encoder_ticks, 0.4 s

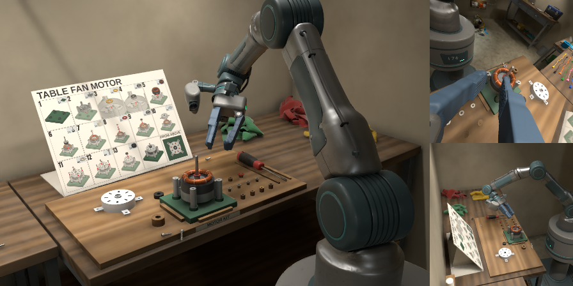R joints 15 40 82 30 105 23, 512 -8 157, -51 64 -57, 72 68 12, 29. Torso joints 52. Base. Camera -441 611 579, 78 -51 -35, -56 -83 -2
2222,2499,2984,2389,3244,2307,29,52,0,0,2048

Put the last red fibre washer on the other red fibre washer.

2319,2587,2917,2412,3204,2326,29,52,0,0,2048
